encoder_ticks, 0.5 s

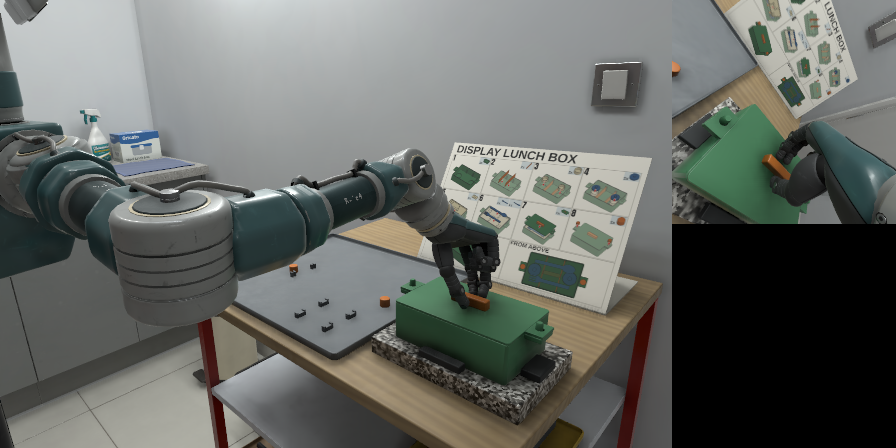R joints 106 102 -105 101 63 -55 7, 436 -593 113, -2 -33 -94, 99 -11 2, 23, tips 15 24 124, 23 62 124, 6 63 125, -10 42 58, -22 40 53. Torso joints 665. Base. Camera -190 -855 434, 73 61 -30, 63 -78 -4
3257,3204,849,3192,2767,1419,2123,23,15,24,124,23,62,124,6,63,125,-10,42,58,-22,40,53,665,0,0,2048

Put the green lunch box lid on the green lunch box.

3261,3204,868,3206,2772,1395,2128,25,15,28,125,24,70,125,6,65,125,-10,41,64,-21,39,58,665,0,0,2048
